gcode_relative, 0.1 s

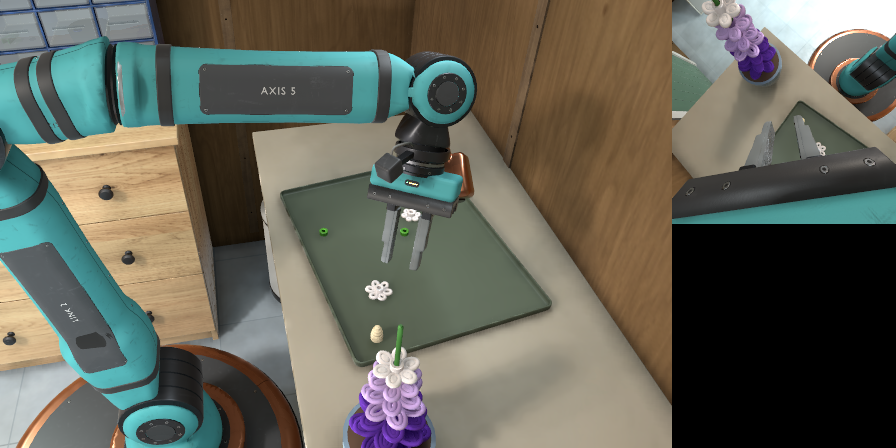R 424 -165 205, -29 -32 -90, -71 70 -2, 28. Camera 129 -660 785, 28 68 -67, 93 -38 -1

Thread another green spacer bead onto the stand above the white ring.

G91 G1 X10.5 Y17.8 Z-12.5 A0.0 B0.0 C0.0 S25.4
